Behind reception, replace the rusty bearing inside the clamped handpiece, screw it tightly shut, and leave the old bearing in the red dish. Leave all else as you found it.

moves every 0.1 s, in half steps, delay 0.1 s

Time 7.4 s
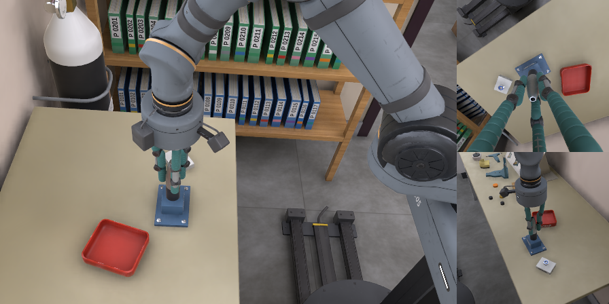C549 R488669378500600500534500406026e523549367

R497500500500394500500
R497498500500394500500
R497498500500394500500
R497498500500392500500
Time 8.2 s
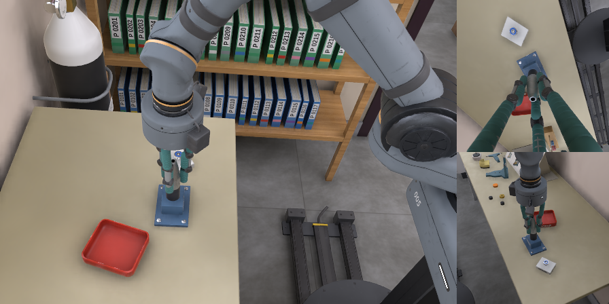C549 R488669377499600500596501529026e524549370

R497498500500438500500
hold
hold
hold
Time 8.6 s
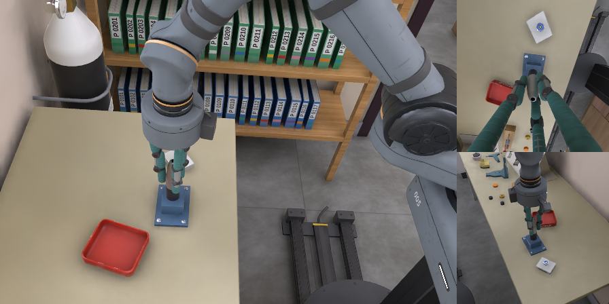C549 R488669377499600500564500577026e524549371

R500500500500500500500
hold
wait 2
R500500500500502500510
hold
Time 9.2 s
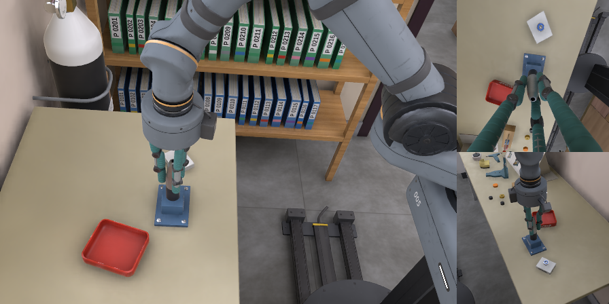C549 R488669377499600500564500577027e524549371

R500500500500500500500
hold
R500500500500518500500
R500500500500560500500
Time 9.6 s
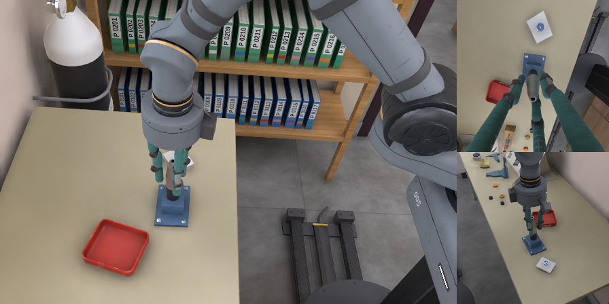C549 R488669377499600500565500576037e524549371

R497500500500592500500
R499500499500604500500
R500500500500606500500
R500500500500608500500
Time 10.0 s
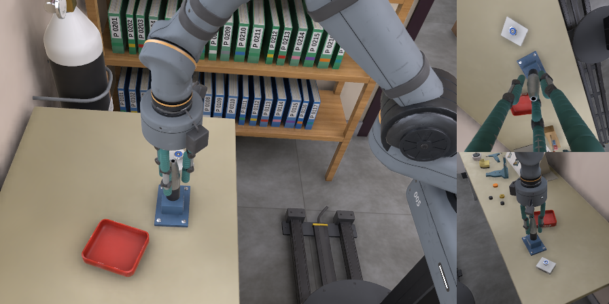C549 R487669377499600500596501528037e524549370

R500498500500606500500
R500500500500606500500
R500500500500606500500
R500500500500606500500
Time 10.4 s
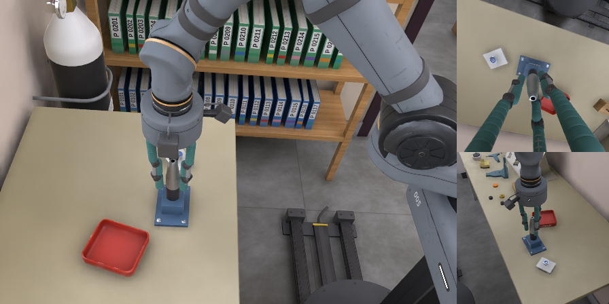C549 R487669377499600500580501440037e523549369

R500500500500606500500
R501500499500606500500
R501500499500606500500
R500500500500606500500
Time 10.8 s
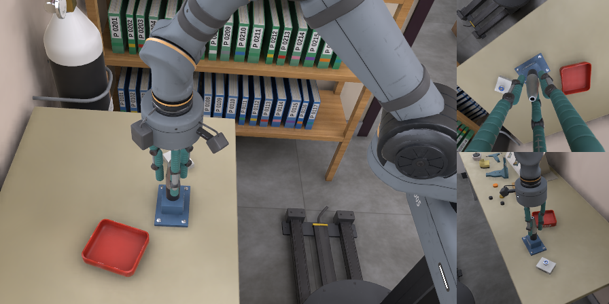C549 R487669377499600500521500402037e523549367

R500500500500606500500
R500500500500606500500
R500500500500606500500
R500500500500606500500
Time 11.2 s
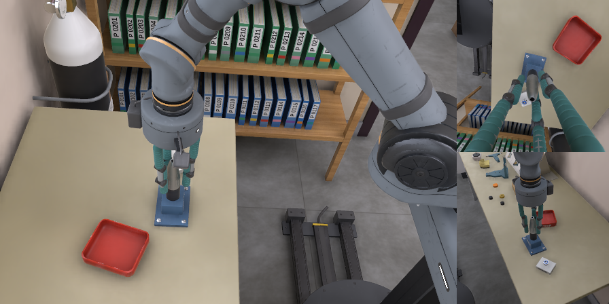C549 R487669377499600500436499423037e523549365

R500500500500608500500
R501500499500606500500
R501500499500606500500
R499500499500606500500
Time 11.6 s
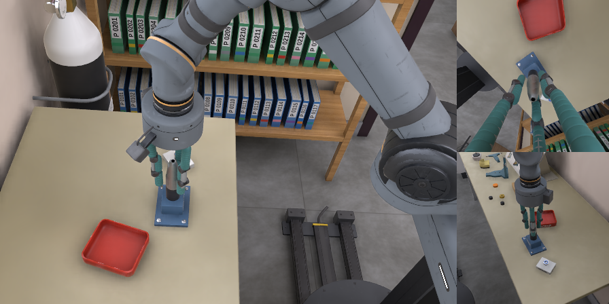C549 R488669377499600500400499494037e523550363

R497500500500606500500
R500500500501606499500
R501500499501606499500
R500500500500606500500
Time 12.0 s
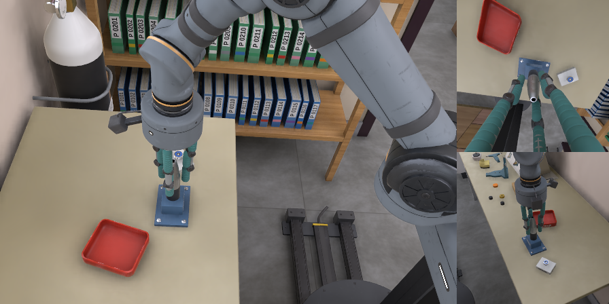C549 R487669377499600500427500569037e524551361

R500500500500606500500
R500500500500606500500
R500500500500604500500
R500500500500606500500
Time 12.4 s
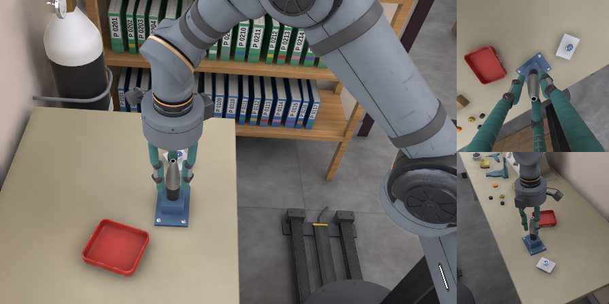C549 R487669377499600500500500600037e524553359

R501500499501590499500
R500500500501548499500
hold
hold
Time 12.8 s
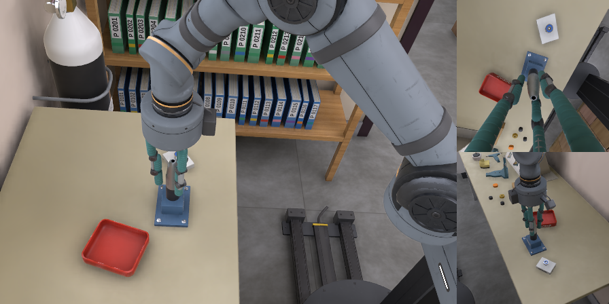C549 R487669377499600500549500587037e525554358

R501500501
R503500503500500500463
hold
hold
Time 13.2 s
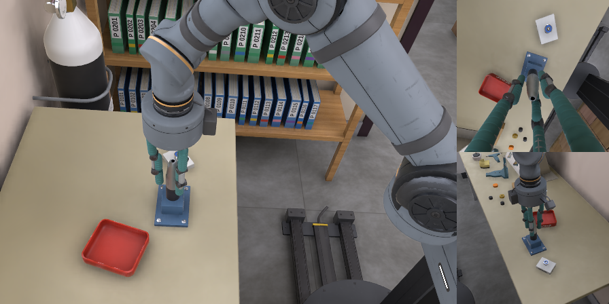C549 R488669377499600500549500587037e525554358

hold
hold
hold
hold
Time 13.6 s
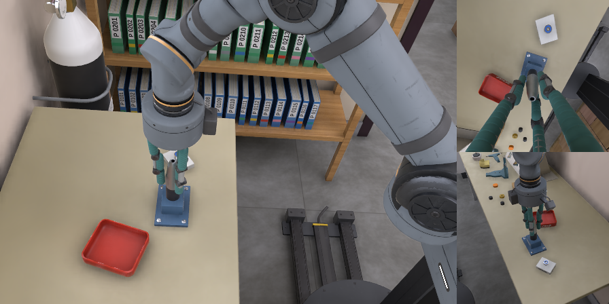C549 R488669377499600500549500587032e525554358

hold
hold
hold
R500500500500492500500
